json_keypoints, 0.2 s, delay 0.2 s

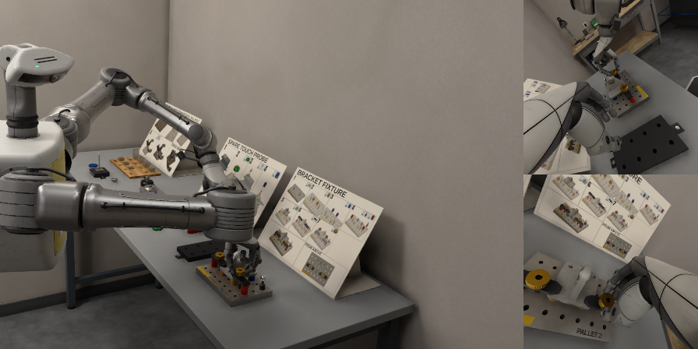R 590 89 82, -1 1 -100, 100 10 -1, 21, tips 15 30 134, 26 69 135, 7 67 135, -11 47 60. L 549 365 154, 0 0 -100, -36 93 0, 36, tips 14 -25 134, 26 -76 135, 7 -77 135, -11 -43 71. Base. Camera 275 -1263 815, 24 92 -31, 97 -23 7
{"right": {"points": [590.4, 87.8, 201.9, 569.0, 86.9, 82.0, 610.2, 90.9, 81.8], "thumb": [15.3, 30.5, 134.1], "index": [26.3, 69.1, 134.9], "middle": [6.6, 67.0, 134.9], "ring": [-10.6, 46.6, 60.4]}, "left": {"points": [549.0, 364.8, 273.8, 538.7, 391.0, 153.9, 558.7, 339.1, 153.8], "thumb": [14.3, -24.7, 133.9], "index": [25.7, -76.2, 135.4], "middle": [6.5, -76.7, 135.4], "ring": [-10.9, -43.3, 71.1]}, "base": [0.0, 0.0, 0.000]}

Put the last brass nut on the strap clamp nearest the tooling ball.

{"right": {"points": [590.7, 91.2, 202.3, 580.8, 99.6, 82.2, 599.8, 81.1, 82.3], "thumb": [17.4, 48.0, 129.8], "index": [24.8, 60.4, 132.4], "middle": [6.6, 62.0, 132.9], "ring": [-10.6, 46.7, 60.4]}, "left": {"points": [549.6, 365.6, 273.1, 539.3, 391.7, 153.2, 559.2, 339.9, 153.1], "thumb": [14.1, -24.2, 133.1], "index": [25.4, -76.1, 135.9], "ring": [-10.9, -43.3, 71.2]}, "base": [0.1, -0.1, 0.000]}
